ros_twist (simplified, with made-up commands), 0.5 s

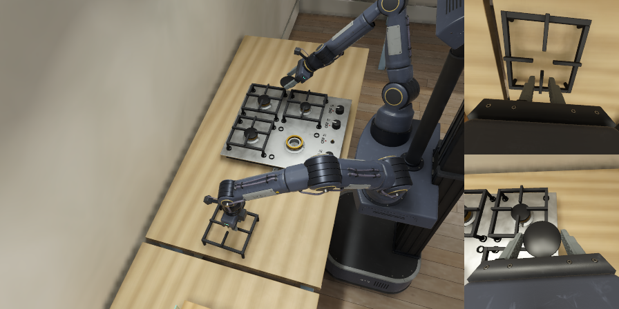R 527 -288 969, 68 5 -73, 8 -100 1, 75. L 548 438 917, 0 0 -100, -6 -100 0, 26. Base. Camera 220 990 2180, 28 -54 -80, -94 -32 -12

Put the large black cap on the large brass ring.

right_twist: {linear: {x: -0.070, y: 0.216, z: -0.008}, angular: {x: 0.00, y: 0.00, z: 0.33}}
right_gripper: {position: 0.059}
left_twist: {linear: {x: 0.000, y: 0.001, z: 0.000}, angular: {x: 0.00, y: 0.00, z: 0.00}}
left_gripper: {position: 0.026}
cmd_vel: {linear: {x: 0.000, y: 0.000}, angular: {z: 0.000}}
